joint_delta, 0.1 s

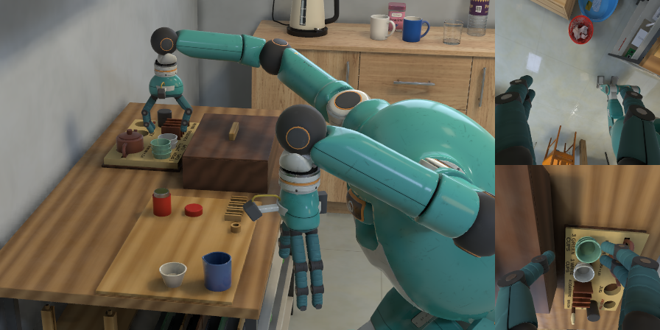R joints 103 101 -62 76 100 -99 16, 506 -547 122, 0 0 -100, 97 -23 0, 69, tips 0 -44 146, 12 43 147, -12 42 147. L joints 155 108 -93 97 -71 115 -67, 424 454 243, 0 0 -100, 0 -100 0, 126, tips 0 75 145, 12 -74 147, -12 -74 147. Torso joints 316. Base. Camera 720 1471 876, -19 -90 -39, -98 21 0

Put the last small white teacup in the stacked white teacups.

R551483470594513501590501t500500500i500500500m500500500
